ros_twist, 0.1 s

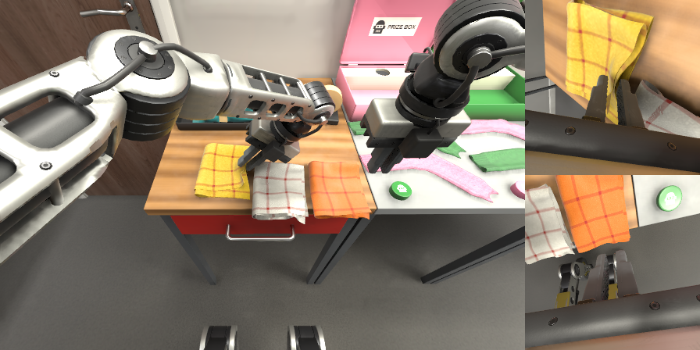R 370 -198 953, 9 0 -100, 1 -100 0, 11. L 475 38 836, -1 63 -78, 1 -78 -63, 14. Base. Head 0 52. Camera 115 0 1251, 62 0 -79, 0 -100 0

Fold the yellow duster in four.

right_twist: {linear: {x: 0.000, y: 0.000, z: 0.000}, angular: {x: 0.00, y: 0.00, z: 0.00}}
right_gripper: {position: 0.011}
left_twist: {linear: {x: 0.000, y: -0.020, z: 0.056}, angular: {x: -0.44, y: -0.01, z: -0.01}}
left_gripper: {position: 0.014}
cmd_vel: {linear: {x: 0.000, y: 0.000}, angular: {z: 0.00}}
head: {pan: 0.00, tilt: 0.00}
